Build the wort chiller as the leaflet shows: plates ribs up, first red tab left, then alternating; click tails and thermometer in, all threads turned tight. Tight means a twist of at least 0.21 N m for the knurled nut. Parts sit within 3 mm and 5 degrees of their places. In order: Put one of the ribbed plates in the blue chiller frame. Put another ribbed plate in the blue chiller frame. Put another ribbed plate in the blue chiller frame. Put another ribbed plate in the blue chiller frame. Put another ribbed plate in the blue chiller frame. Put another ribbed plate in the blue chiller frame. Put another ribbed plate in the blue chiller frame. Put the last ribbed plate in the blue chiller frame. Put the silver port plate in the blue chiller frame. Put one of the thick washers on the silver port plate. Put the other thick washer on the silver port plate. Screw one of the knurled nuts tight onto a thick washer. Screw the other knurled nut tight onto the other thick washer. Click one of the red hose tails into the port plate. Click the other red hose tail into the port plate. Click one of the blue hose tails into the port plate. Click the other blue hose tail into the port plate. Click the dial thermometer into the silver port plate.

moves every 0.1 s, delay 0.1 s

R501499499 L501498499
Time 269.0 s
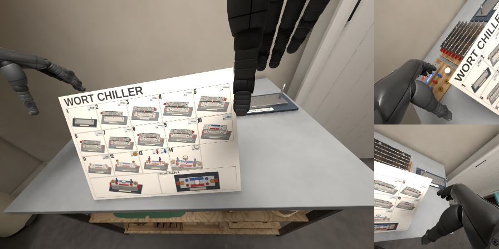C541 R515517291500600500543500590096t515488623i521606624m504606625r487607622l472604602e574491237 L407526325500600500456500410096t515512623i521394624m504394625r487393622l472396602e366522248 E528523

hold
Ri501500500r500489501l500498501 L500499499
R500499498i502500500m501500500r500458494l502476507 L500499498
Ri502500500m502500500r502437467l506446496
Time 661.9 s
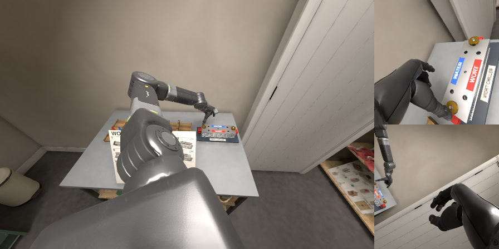C544 R613528271514574565459444572014t515532624i524561626m506562625r490540566l479539560e601539156 L534642410500600501430500429071t515512623i515395624m506457575r490460566l478461559e455557361 E567544

B465516551
B476511535
B489505517
hold
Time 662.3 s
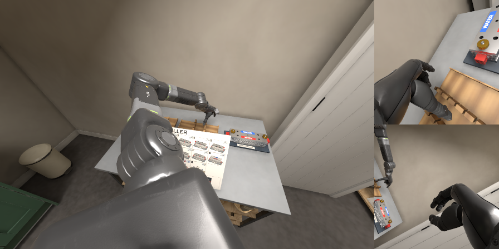C544 R614528271514574565459444572014t515532624i524561626m506562625r490540566l479539560e604540156 L537642410500600501430501429071t515512623i515395624m506457575r490460566l478461559e458557361 E567544

hold
hold
hold
hold
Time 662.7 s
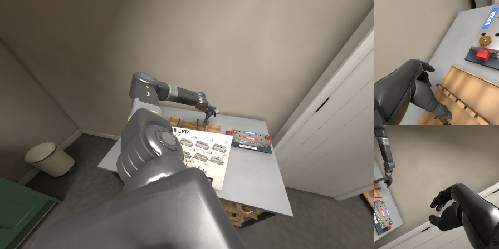C544 R614529272514574565460444572014t515532624i524561626m506561625r490540566l479539560e601540156 L535642410499600501430500429071t515512623i515395624m506457575r490460566l478461559e455558362 E567544

hold
hold
hold
hold
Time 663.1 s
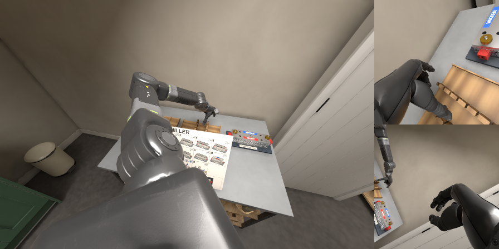C544 R614528272514574565459444572014t515532624i524561626m506562625r490540566l479539560e603540156 L536643410500600501430500429071t515512623i515395624m506457575r490460566l478461559e456558362 E567544

hold
hold
hold
hold
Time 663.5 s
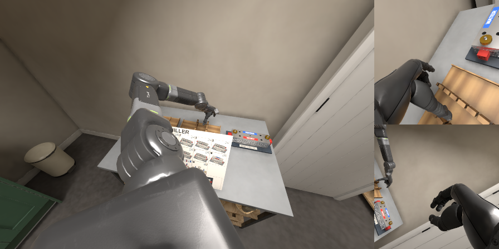C544 R614529272514574565460444572014t515532624i524561626m506561625r490540566l479539560e602540156 L535643410500600501430500429071t515512623i515395624m506457575r490460566l478461559e456558362 E567544

hold
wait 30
L499488499t500499501i500506502
L499475499t500493501i500513502
L500459499t500488501i500516501
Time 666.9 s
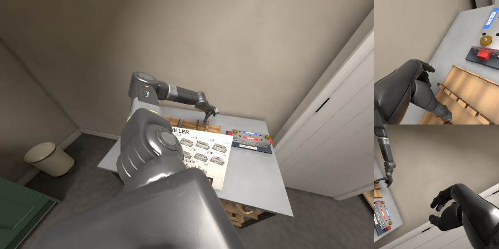C544 R614529272514574565460444572014t515532624i524561626m506562625r490540566l479539560e602540156 L535640410500600501430500429069t515512623i515398625m506457575r490460566l478461559e455557361 E567544

L499450497t500486501i500512500
L487453494500499500500i500510500
L473465489500498500500i500512500
L455487482500496500500t500497498i500512500
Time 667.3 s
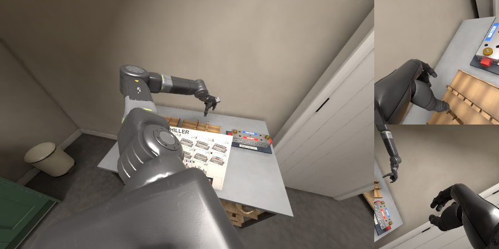C544 R614529272514574565460444572014t515532624i524561626m506561625r490540566l479539560e602540156 L532623409500600501430501428045t515496625i515416626m506457575r490460566l478461559e449550359 E567544

L443506477499495500500t500492500i500511500
L436517475499494500500t500489500i500512500e468468475
L436519477499494500500t500489500i500506500e471476475
L434520481500494500500t500490500i500506500
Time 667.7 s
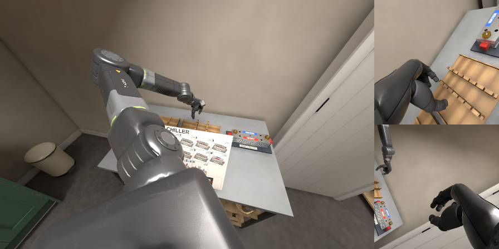C544 R614528272514574565459444572014t515532624i524561626m506561625r490540566l479539560e602540157 L510625401500600501436501423028t515487625i515431626m506457574r490460566l478461559e437536351 E567544

L434520489500494500500t500490500i500504500
L434520500499493500500t500489500
L435520510499493500500t500496499i501506499
L437520521500494500500t501485496i502517495m500500497r500500498l501500499
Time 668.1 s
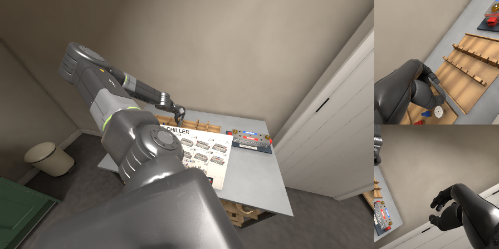C544 R614528272514574565459444572014t515532624i524561626m506561625r490540566l479539560e603540157 L483633398500600500443500418014t515475625i515435626m506457574r490460566l478461559e427531342 E567544

L440519529500494500500t500497500i500499500m500499500r501500500l501500501
L442518534500494501500t500491498i500505498m500500499r500500499l500500499
L444517535500494501500t499504501i499490502m500500501r500500501l500500501
L446519535500495501500t499503501i499494501
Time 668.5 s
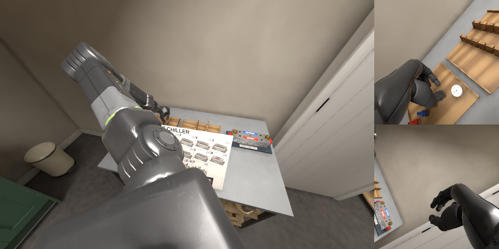C544 R614528272514574565459444572014t515532624i524561626m506561625r490540566l479539560e603540157 L459641410500600500450500413002t516466623i516443624m506456573r490460565l479461559e429532343 E567544

L451520531500495500500m500500501
L468522521t500502501
L485521510
L497514503
